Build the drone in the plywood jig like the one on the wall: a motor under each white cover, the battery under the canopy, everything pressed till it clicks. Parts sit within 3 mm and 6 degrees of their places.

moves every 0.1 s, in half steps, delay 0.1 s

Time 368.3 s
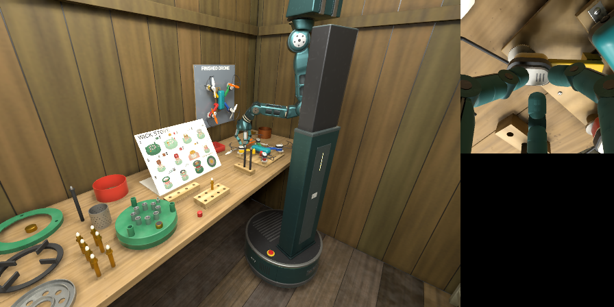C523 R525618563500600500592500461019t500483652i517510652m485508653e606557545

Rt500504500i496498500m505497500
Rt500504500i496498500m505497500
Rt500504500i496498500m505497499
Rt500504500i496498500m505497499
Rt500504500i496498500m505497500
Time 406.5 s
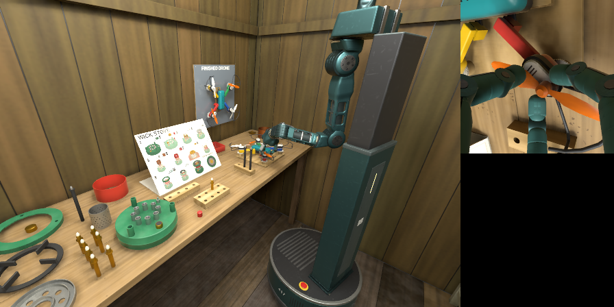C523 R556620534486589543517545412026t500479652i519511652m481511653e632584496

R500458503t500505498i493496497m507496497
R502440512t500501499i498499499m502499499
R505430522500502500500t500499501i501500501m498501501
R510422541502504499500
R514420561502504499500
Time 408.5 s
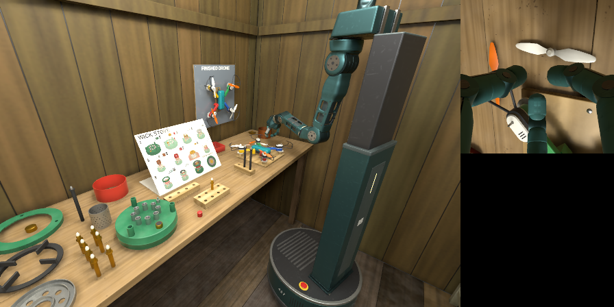C523 R574621608486587547526550417023t500480653i517510652m482510653e617583507

R501552504500498500500
R498530501
hold
hold
hold
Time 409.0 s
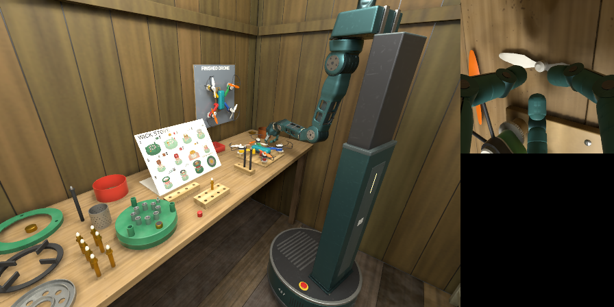C523 R574630609485587548527550418023t500480653i517510652m482510653e617583508

R500484500
R500466503
R499456511
R495460519
R493502524
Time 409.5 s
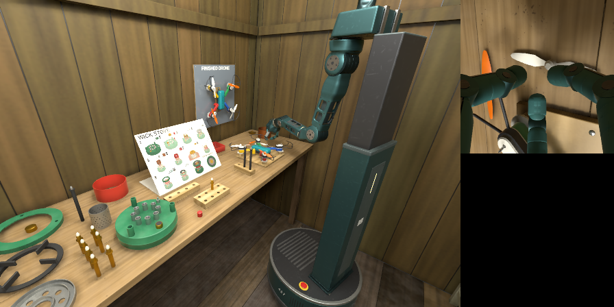C523 R574622611485587547527550418023t500480653i517510652m482510653e616583510

R493546524500502500500
R497564515
R498558507501500502500
R500546500
R500534500
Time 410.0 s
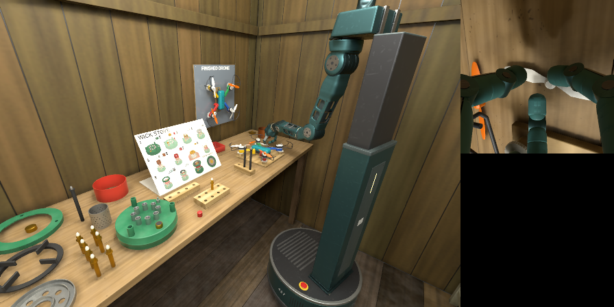C523 R573636615485587548526550417023t500480653i517510652m482510653e614582514

R500518500
R500506500
hold
Rt500503500i498499500m502499500
Rt500505500i496498500m504498500
Rt500505500m504498500
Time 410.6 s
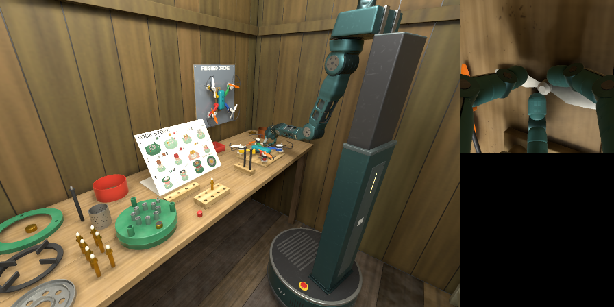C523 R573638615485587548526550417019t500482653i516509652m484509652e614582515

Rt500505500i496498500m504498500
Rt500505500i496498500m504498500
Rt500505500i499500500m501500500
Rt500505500
Rt500505500
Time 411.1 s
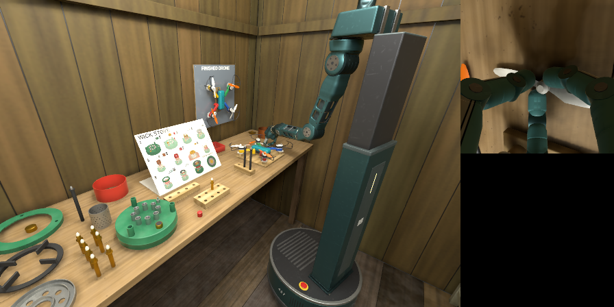C523 R573638615485587548526550417011t500490653i514508653m486508653e614582515

Rt500505500
Rt500502499i496498498m504498498
Rt500504497i492495496m508495496
hold
hold
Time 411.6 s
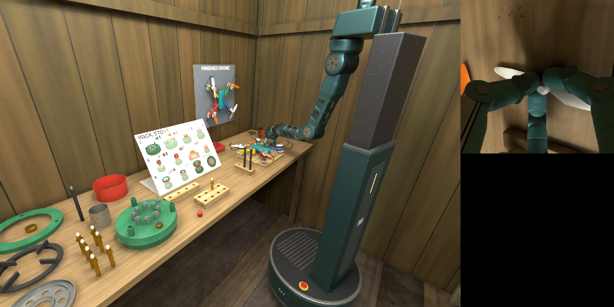C523 R573638615485587548526550417007t500494652i513507652m487507652e614582515

hold
R500478500
R500452500t500502499
R498432501500504500500
R498418501500506500500
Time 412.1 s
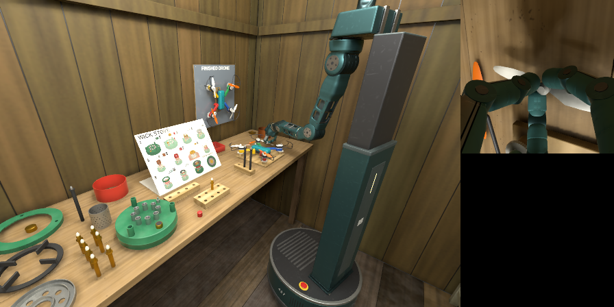C523 R573629615485586548525550417007t500494652i512507652m487507652e614582513

R497400503500510500500
R497386505499516498500
R495378504499524498500
R496378498500530500500
R504386476500540500500
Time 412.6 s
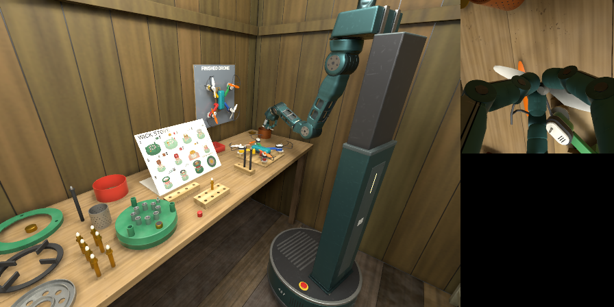C523 R572598615494586550510550414007t500494652i512507652m487507652e609580518

R515400452500550500500
R526438422500552500500
R538480399499548498500m508496496
R543520392499540498500
R543550398499534498500
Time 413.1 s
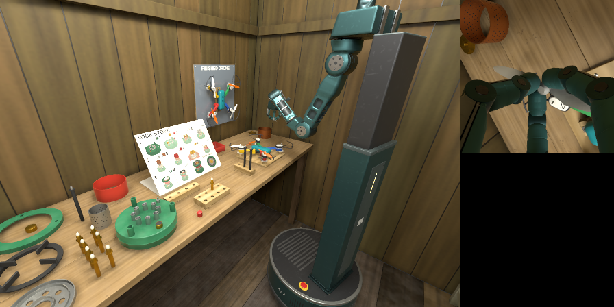C523 R580585593515586548472550418007t500494652i512507652m487507652e606581512

R539572409499528498500
R533584421499522498500
R526586440497518497500
R518580459499512498500
R509568477497506500500
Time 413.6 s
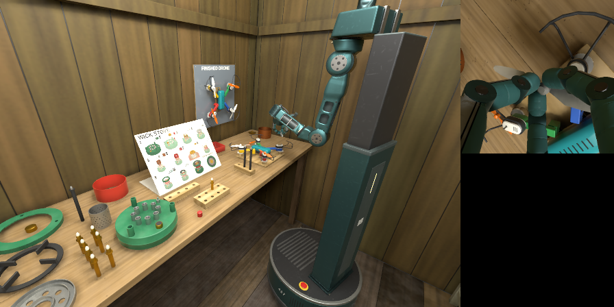C523 R589606574524586544457551425007t500494652i512507652m487507652e618584499

R505554488
R501530494
R500510497500500500500
R500500500
hold
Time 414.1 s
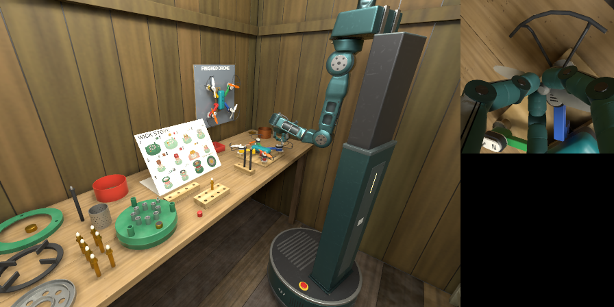C523 R589613572525587543456550425007t500494652i512507652m487507652e621584497

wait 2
R498504501t500501499
R498510501497500500500
R498512501t500502499
R500512500
R500514500
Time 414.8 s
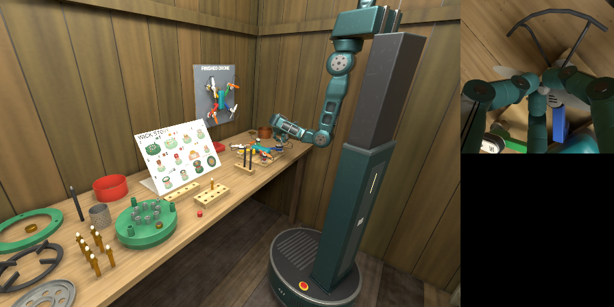C523 R589615573525587542456549425007t500493651i512507652m487507652e620584497

R500514500
R500510500
hold
Ri492496496
Rt500501499
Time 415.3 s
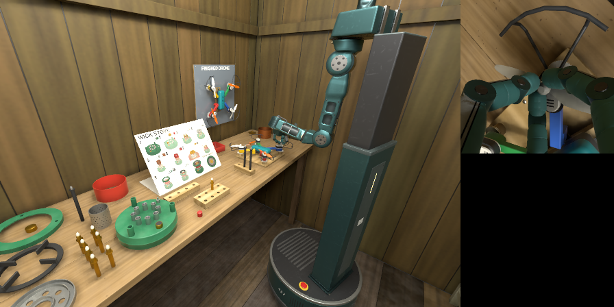C523 R589618573525587542457549424007t500494652i512507652m488507652e620584497

hold
R500502500
R500506500
R500514500
R500522500
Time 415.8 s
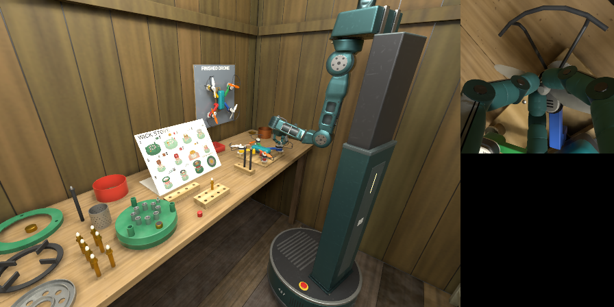C523 R589619573525587542456549425007t500493651i512507652m488507652e620584497

R500526500
R500532500t500503499i493496497
R500532500
hold
hold
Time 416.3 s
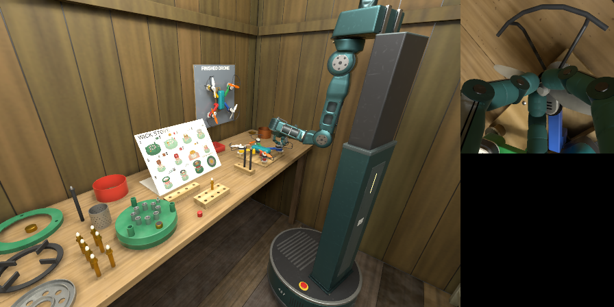C523 R589620573525586544456551426006t500493651i512507651m488507651e621584497

R500534500
R500536500
hold
hold
R500518500
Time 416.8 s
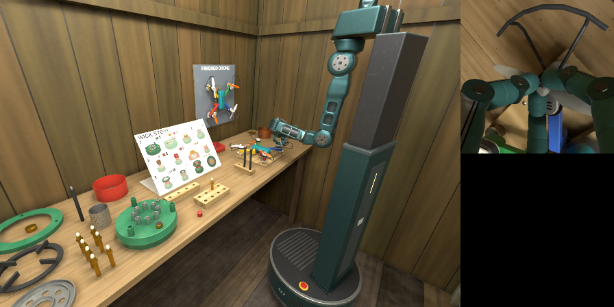C523 R589620573525586545456551426006t500493651i512507651m488507651e621584497

R500504500t500503499i495497498m505497498
R501502502t500501499i498499499m502499499
R501502502t500499500i500500499m500500499
Rt500498500i501500500m499501500
R500502500t500497500i501501500m499501500
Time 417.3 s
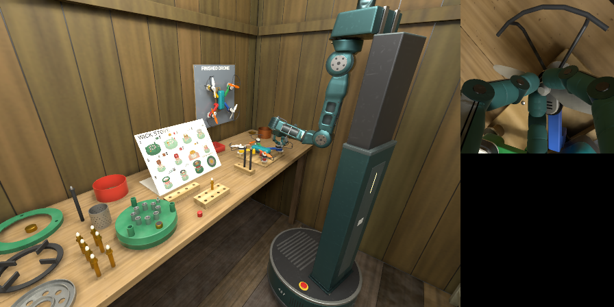C523 R589619573525587542457549425008t500492651i513508652m487508651e621584497

Rt500497500i502501500m498501500
Rt500492500i505503500m495503500
Rt500490501i507504500m492505501
Rt500491501i505503501m490506502
Ri502501501m490506503
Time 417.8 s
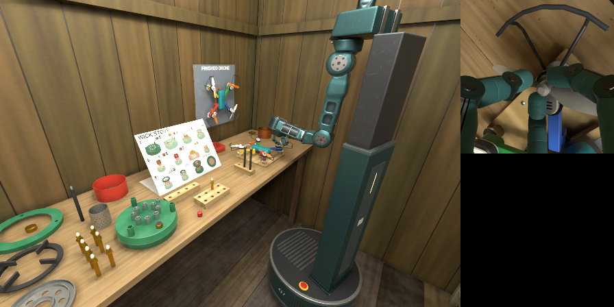C523 R589619573525587542456549425021t500483652i519511652m484509650e621584497

Ri499499501m490506503
hold
Rm490506503
hold
Rm490506504
R498500501i499499500m495503503
R498484501500502500500m500500502
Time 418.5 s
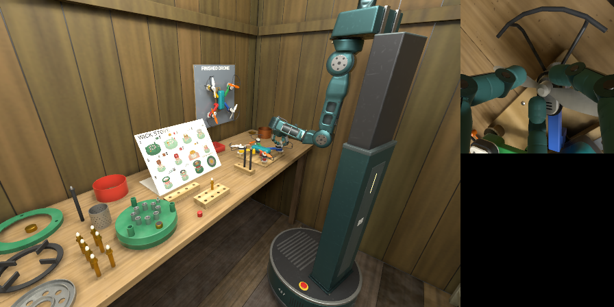C523 R589619572525587542456549425026t500479652i518511653m480512651e621584497

R502468506500504500500m502499501
R521462522500516500500i498499499m501499499
R543466540500530500500t500504499i494497498m505497498
R558478558502542499500t500500501i501500500m502499500
R568492566502548499500t500501499i498499499m502499499
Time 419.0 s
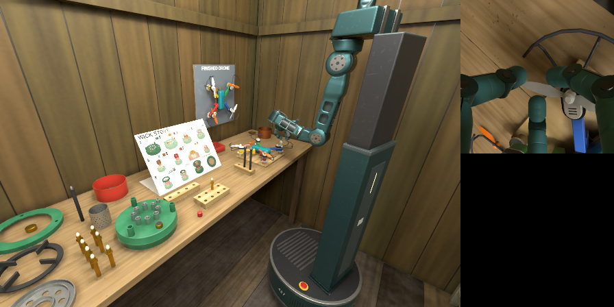C523 R598611580533587536442549435020t500481652i515508652m482510651e615584504

R566498565500546500500t500498501i503502501m500500501
R560498557500540500500
R548496546502532499500
R535498533502524499500
R520498518502512499500
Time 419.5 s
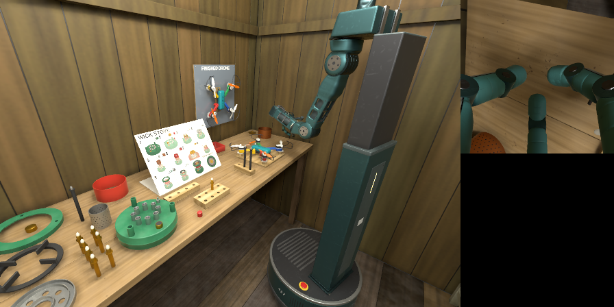C523 R613610594544587523423549459024t500479653i517510652m482510652e608580519

hold
R500500500
hold
B500500501
B500500507
